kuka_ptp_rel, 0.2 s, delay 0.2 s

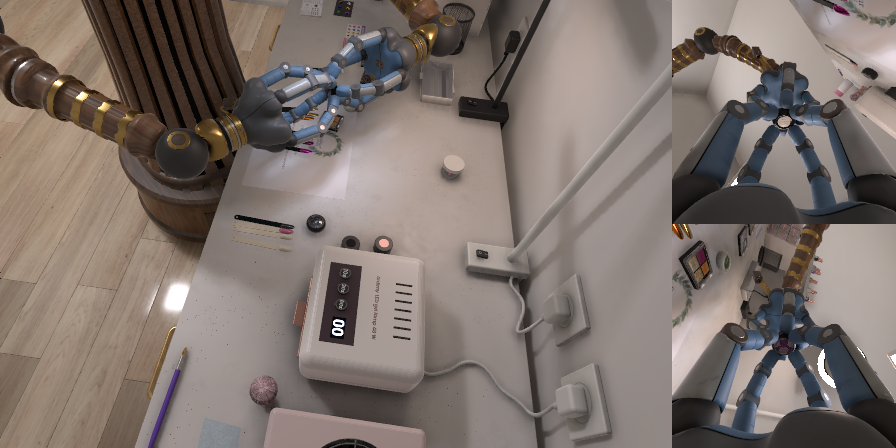R joints 54 35 -89 80 130 -60 -75, 632 40 910, 1 100 0, 42 -1 91, 28, tips 0 -25 178, 24 -1 178, 0 23 178, -24 0 178. L joints 60 27 -74 78 117 -80 -106, 633 70 910, 0 -100 0, 20 0 -98, 29, tips 0 25 179, 25 0 179, 0 -23 179, -23 0 178. Torso joints 392. Camera 1131 -360 1442, -40 38 -84, 61 79 7

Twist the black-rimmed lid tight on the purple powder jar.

R: PTP_REL {A1 -0.11, A2 -0.08, A3 0.03, A4 0.07, A5 -0.10, A6 0.14, A7 0.06}
R: GRIP(13.4)
L: PTP_REL {A1 -0.13, A2 -0.02, A3 0.04, A4 -0.06, A5 -0.01, A6 0.08, A7 -0.04}
L: GRIP(13.6)
